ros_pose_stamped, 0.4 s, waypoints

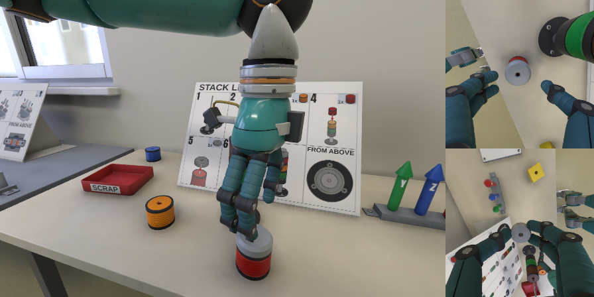R 501 -207 298, 0 0 -100, -99 13 0, 21, tips 0 -19 145, 12 18 146, -12 18 146. L 404 44 99, 0 0 -100, 95 -32 0, 63, tips 0 41 145, 12 -39 146, -12 -39 146. Base. Head 17 19. Camera 189 27 256, 90 28 -32, 29 -96 0
right_pose: {position: {x: 0.5011, y: -0.2065, z: 0.2979}, orientation: {x: -0.658, y: 0.753, z: 0.001, w: 0.002}}
right_gripper: {position: 0.0206}
right_thumb: {thumb_x: 0.0000, thumb_y: -0.0193, thumb_z: 0.1448}
right_index: {index_x: 0.0115, index_y: 0.0182, index_z: 0.1464}
right_middle: {middle_x: -0.0115, middle_y: 0.0185, middle_z: 0.1463}
left_pose: {position: {x: 0.4040, y: 0.0438, z: 0.0991}, orientation: {x: 0.812, y: 0.584, z: 0.002, w: 0.000}}
left_gripper: {position: 0.0627}
left_thumb: {thumb_x: 0.0000, thumb_y: 0.0405, thumb_z: 0.1453}
left_index: {index_x: 0.0115, index_y: -0.0393, index_z: 0.1464}
left_middle: {middle_x: -0.0115, middle_y: -0.0393, middle_z: 0.1463}
base: {forward: 0.0000, left: 0.0000, turn_left: 0.000}
head: {pan: 0.297, tilt: 0.330}

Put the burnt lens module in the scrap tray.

right_pose: {position: {x: 0.5011, y: -0.2065, z: 0.2976}, orientation: {x: -0.658, y: 0.753, z: 0.001, w: 0.002}}
right_gripper: {position: 0.0060}
right_thumb: {thumb_x: 0.0000, thumb_y: -0.0075, thumb_z: 0.1401}
right_index: {index_x: 0.0115, index_y: 0.0090, index_z: 0.1434}
right_middle: {middle_x: -0.0115, middle_y: 0.0089, middle_z: 0.1433}
left_pose: {position: {x: 0.4544, y: 0.0617, z: 0.2224}, orientation: {x: 0.812, y: 0.584, z: 0.001, w: -0.001}}
left_gripper: {position: 0.0632}
left_index: {index_x: 0.0115, index_y: -0.0395, index_z: 0.1464}
left_middle: {middle_x: -0.0115, middle_y: -0.0394, middle_z: 0.1464}
